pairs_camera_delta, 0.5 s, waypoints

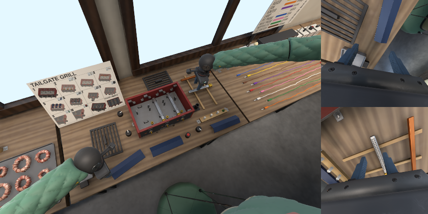R 242 -143 1002, -4 47 88, -23 -86 45, 42. L -262 281 714, -4 46 88, 60 72 -35, 80. Base. Camera 905, 4 -47 -88

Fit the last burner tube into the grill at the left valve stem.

R: position x=+33 y=-3 z=+44 rotation rx=+0.5 ry=-4.2 rz=-7.7 | L: position x=+0 y=+0 z=+0 | base forward=+0 left=+0 turn_left=+0.0
